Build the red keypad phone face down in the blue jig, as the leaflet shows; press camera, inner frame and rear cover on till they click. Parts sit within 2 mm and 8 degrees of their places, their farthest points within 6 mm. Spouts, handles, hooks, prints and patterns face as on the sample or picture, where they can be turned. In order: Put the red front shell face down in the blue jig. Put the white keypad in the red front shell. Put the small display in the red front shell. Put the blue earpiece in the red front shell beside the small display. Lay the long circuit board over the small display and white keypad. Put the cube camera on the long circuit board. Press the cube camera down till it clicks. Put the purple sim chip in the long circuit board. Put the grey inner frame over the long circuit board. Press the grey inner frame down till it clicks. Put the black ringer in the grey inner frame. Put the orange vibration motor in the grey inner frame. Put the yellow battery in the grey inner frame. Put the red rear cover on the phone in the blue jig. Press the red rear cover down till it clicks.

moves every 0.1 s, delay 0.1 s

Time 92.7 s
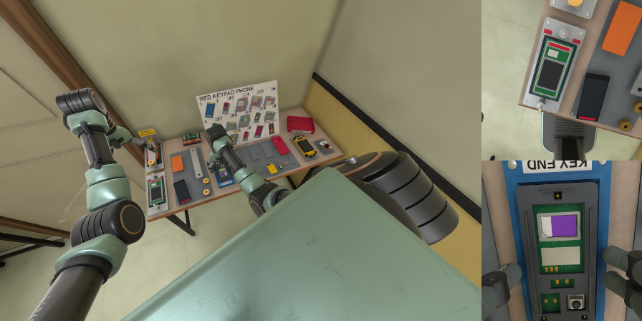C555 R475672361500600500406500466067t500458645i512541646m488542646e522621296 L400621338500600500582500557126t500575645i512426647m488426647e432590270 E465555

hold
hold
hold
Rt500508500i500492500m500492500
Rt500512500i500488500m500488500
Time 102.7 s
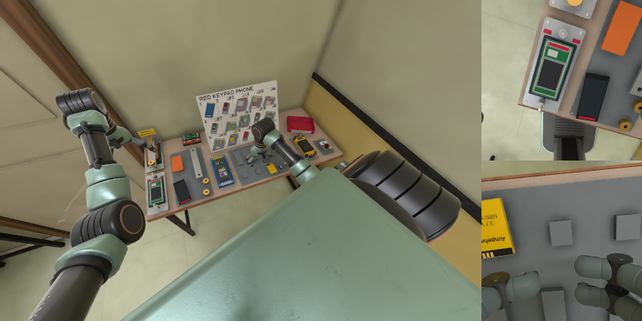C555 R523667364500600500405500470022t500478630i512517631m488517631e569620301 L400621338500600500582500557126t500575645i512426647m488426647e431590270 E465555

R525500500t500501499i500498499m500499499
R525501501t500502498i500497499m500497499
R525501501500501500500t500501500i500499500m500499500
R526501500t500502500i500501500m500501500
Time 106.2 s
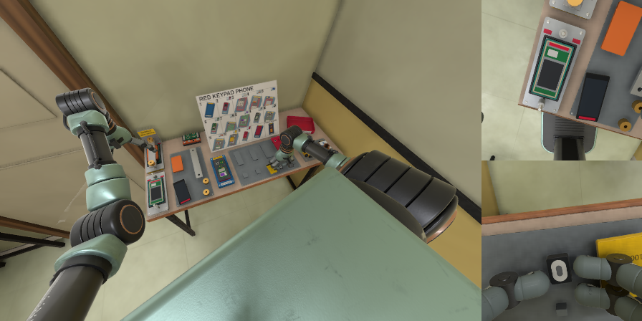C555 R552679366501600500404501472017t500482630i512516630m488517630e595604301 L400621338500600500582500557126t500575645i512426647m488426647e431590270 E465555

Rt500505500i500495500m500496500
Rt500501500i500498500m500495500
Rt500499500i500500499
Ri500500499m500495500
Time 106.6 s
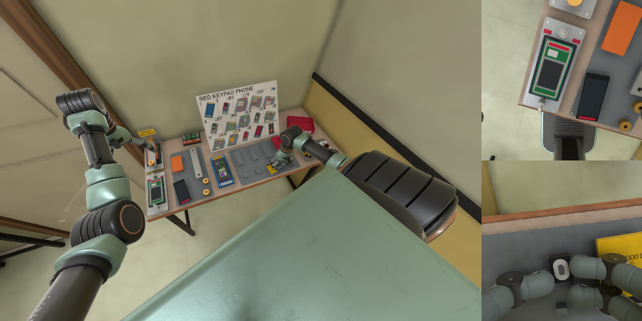C555 R552679366501600500404501472010t500486630i512514631m488511630e595604301 L400621338500600500582500557126t500575645i512426647m488426647e431590270 E465555

Rt500499499m500495500
Rm500495500
Rt500502499m500501500
Rt500504498i500498499m500500499
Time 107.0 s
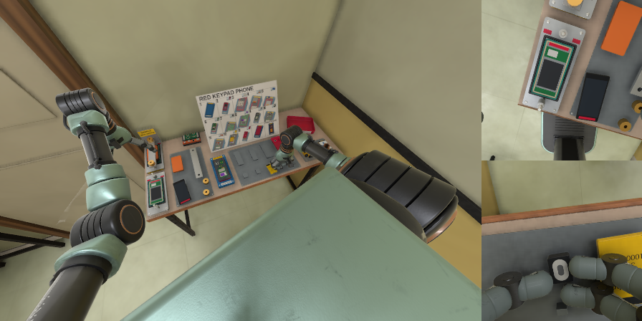C555 R552679366501600500404501472008t500485629i512513630m488506630e595604301 L400621338500600500582500557126t500575645i512426647m488426647e431590270 E465555

Rt500505500i500495500m500498500
Rt500501500i500499500m500499500
Rt500502499i500498499m500498500
Ri500497498
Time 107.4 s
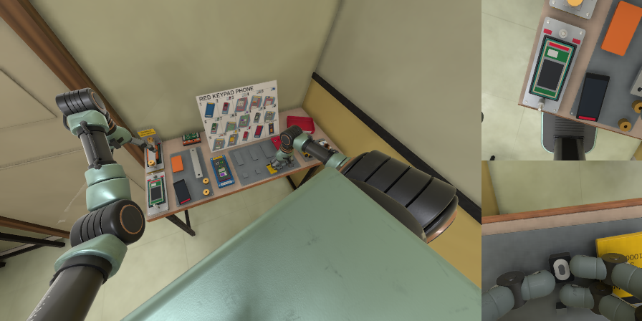C555 R552679366501600500404501472006t500486630i512514631m488506630e595604301 L400621338500600500582500557126t500575645i512426647m488426647e431590270 E465555

Rt500503498i500496498m500498499
hold
hold
R500494499
R498489499
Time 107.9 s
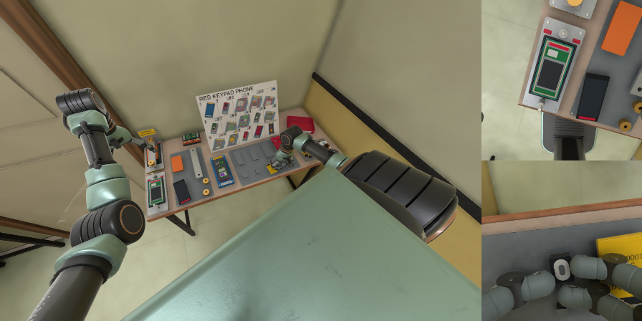C555 R552679366501600500404501472005t500486630i512514631m488504629e595604301 L400621338500600500582500557126t500575645i512426647m488426647e431590270 E465555

R488486499
R475485500
R462487502
R454489502
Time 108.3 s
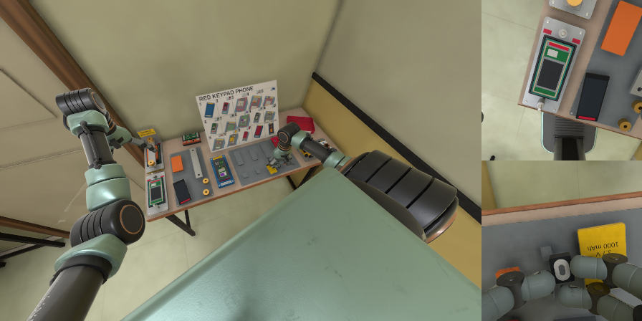C555 R547675367500600500404501472005t500486630i512514631m488504629e593605302 L400621338500600500582500557126t500575645i512426647m488426647e431590270 E465555

R450492502
R449493503
R450495503500501500500
R450496502
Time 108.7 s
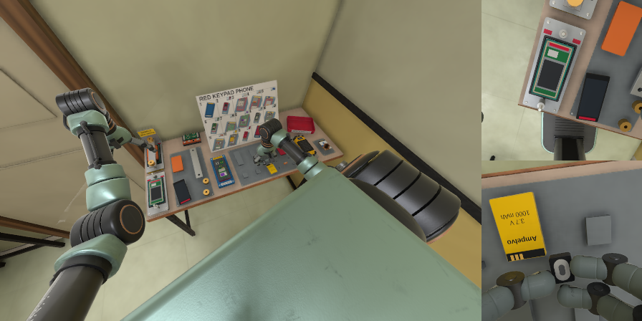C555 R527671368501600500404501472005t500486630i512514631m488504629e573618303 L400621338500600500582500557126t500575645i512426647m488426647e431590270 E465555

R450497502
R450497502
R449497502
R449498502501501500500
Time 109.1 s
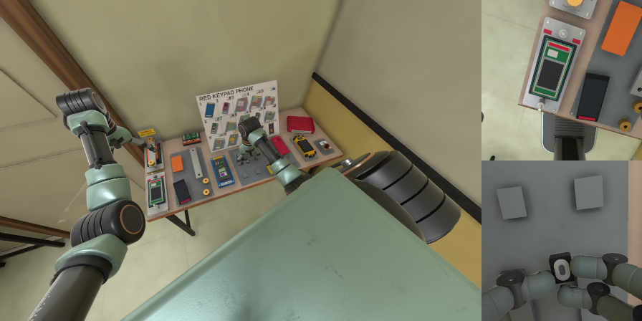C555 R506671370500600500404500473005t500486630i512514631m488504629e549622303 L400621338500600500582500557126t500575645i512426647m488426647e431590270 E465555

R450499502
R451500502
R458500502
R467501502
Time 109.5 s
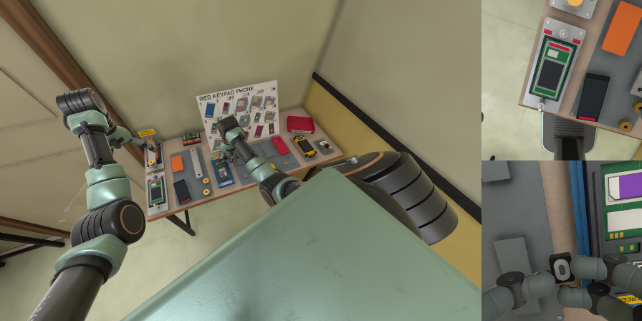C555 R485671371501600500403501474005t500486630i512514631m488504629e529619305 L400621338500600500582500557126t500575645i512426647m488426647e432590270 E465555

R479503500
R490504499
R497503499
hold
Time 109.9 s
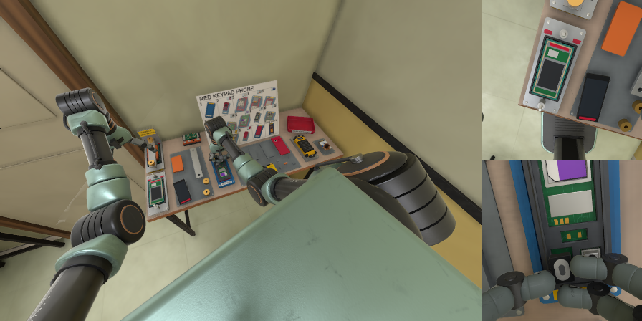C555 R475672372501600500403501474005t500486630i512514631m488504629e520616306 L400621338500600500582500557126t500575645i512426647m488426647e432590270 E465555

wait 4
R501499499
hold
R501499499
hold
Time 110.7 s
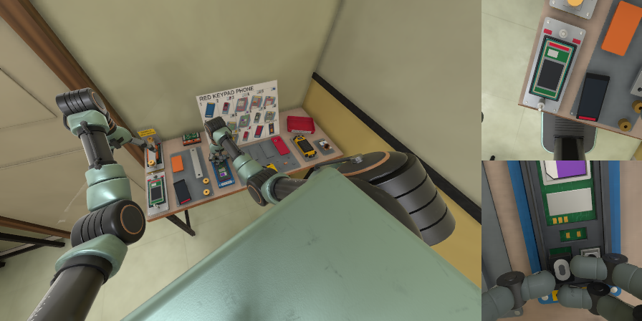C555 R475673372501600500403501474005t500486630i512514631m488504629e520616306 L400621338500600500582500557126t500575645i512426647m488426647e432590270 E465555

hold
R501502499500502500500
R501504499500504500500
R500505499
R500503499
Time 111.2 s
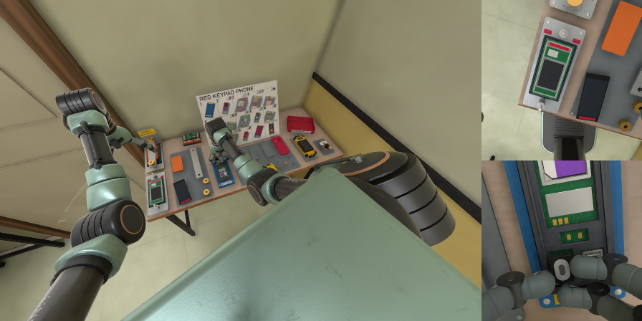C555 R475674372501600500403501477005t500486630i512514631m488504629e520616306 L400621338500600500582500557126t500575645i512426647m488426647e432590270 E465555

R500502499
hold
hold
hold
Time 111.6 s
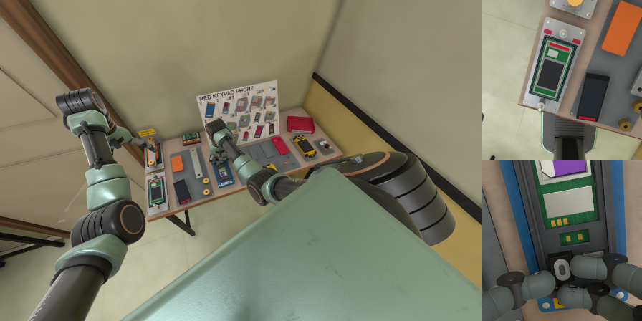C555 R475675372501600500403501477005t500487629i512514631m488504629e520616306 L400621338500600500582500557126t500575645i512426647m488426647e432590270 E465555

Rt500501500i500498499
Rt500500499i500499500
Rt500498500i500502500m500502500
Rt500497500i500503500m500503500
Rt500497500i500504500m500507500
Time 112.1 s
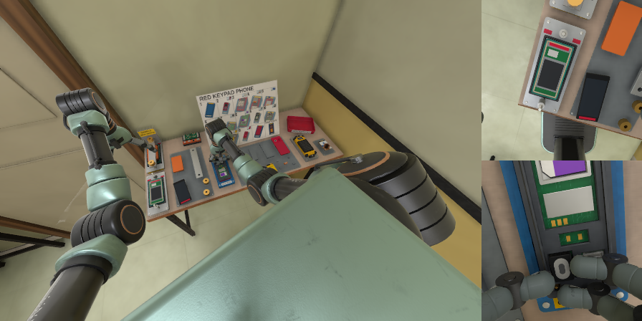C555 R475675372501600500403501477007t500486629i512515631m488504629e520616306 L400621338500600500582500557126t500575645i512426647m488426647e432590270 E465555

Rm500507500
hold
hold
R500498499
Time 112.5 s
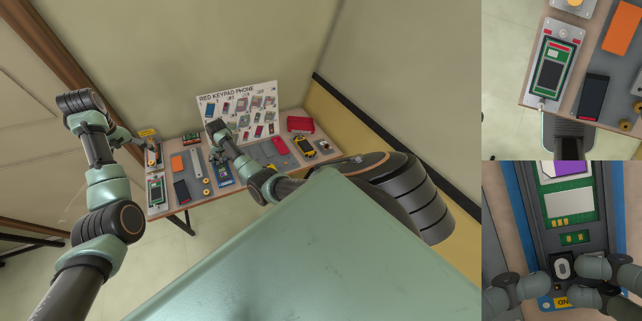C555 R475675372501600500403501477014t500483629i512517631m488511629e520616306 L400621338500600500582500557126t500575645i512426647m488426647e432590270 E465555

R500495499
R500492499m500501500
R500490499i500498500m500503501
R500492498t500501500
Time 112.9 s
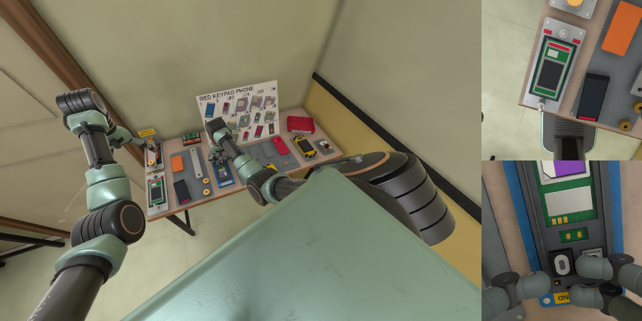C555 R475673372501600500403501477015t500483629i512518631m488512629e520616306 L400621338500600500582500557126t500575645i512426647m488426647e432590270 E465555

R500495498
R501498499
Ri500499500
hold
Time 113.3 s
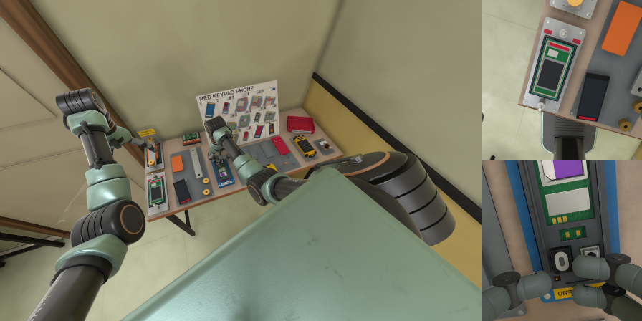C555 R475672372501600500403501477014t500484629i512516631m488515630e520616306 L400621338500600500582500557126t500575645i512426647m488426647e432590270 E465555

R505498499500498500500t500501500i500499499
R514496498500495500500t500503499i500497499m500498500
R528496498500489501500t500501500i500499500m500499500
R542498498500482500500t500502499i500497499m500498499
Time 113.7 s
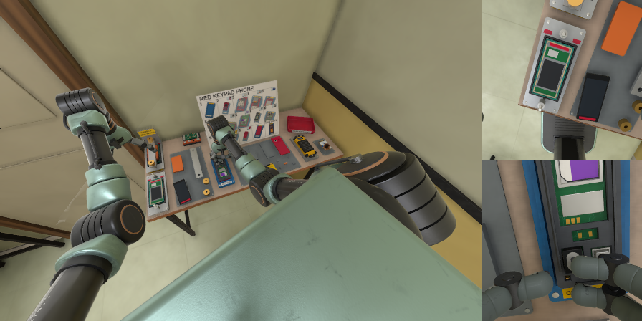C555 R479671372500600500404500472011t500486629i512514630m488514630e523617306 L400621338500600500582500557126t500575645i512426647m488426647e432590270 E465555

R551499498500476500500t500499501i500500501m500500501
R556499498499471500500t500500501
R556499499500469500500m500500501
R555499498500467500500
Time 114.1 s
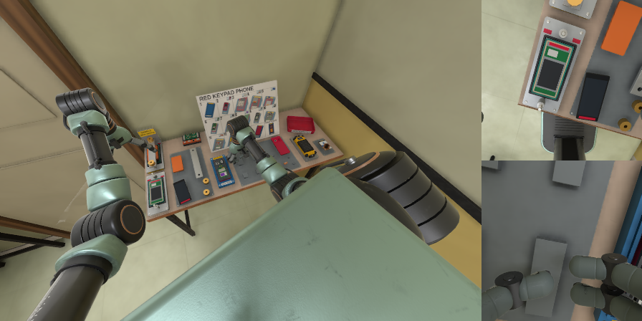C555 R500671372500600500421500439011t500486629i512514631m488514631e540621305 L400621338500600500582500557126t500575645i512426647m488426647e431590270 E465555

R555499498500465500500
R556499498500465500500
R557500498500465499500
R556501498500466499500
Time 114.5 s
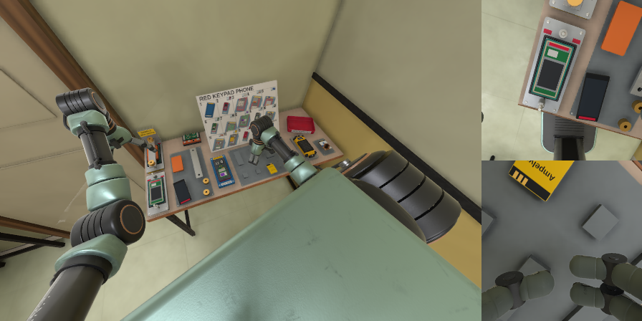C555 R524671371500600500460500408011t500486630i512514631m488513631e565619305 L400621338500600500582500557126t500575645i512426647m488426647e431590270 E465555

R555501498500467500500
R556501498500469500500
R551501498500474500500
R545501498500479500500
